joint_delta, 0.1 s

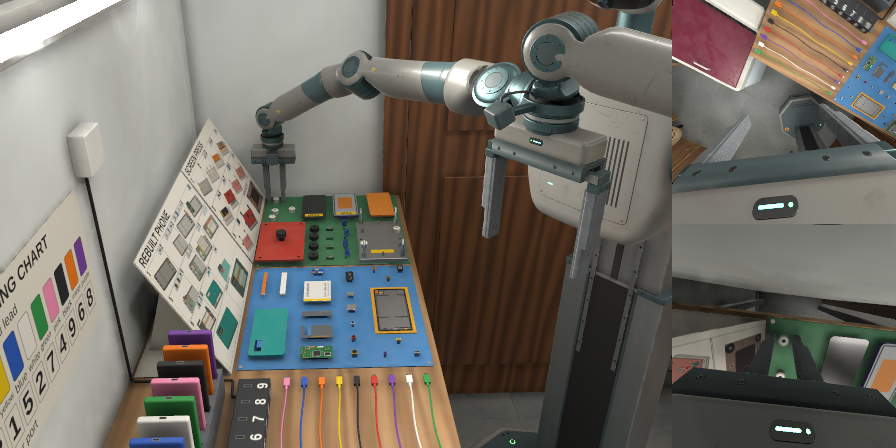R joints 44 89 -99 38 -42 59 -116, 208 -951 16, 0 0 -100, -78 63 0, 33. L joints 116 37 -88 112 -64 98 -103, 500 152 426, 0 0 -100, 0 -100 0, 128. Torso joints 801. Base. Camera 1152 577 843, -54 -70 -46, -79 62 -2

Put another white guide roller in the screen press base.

R500499500499500501500500 B500500500
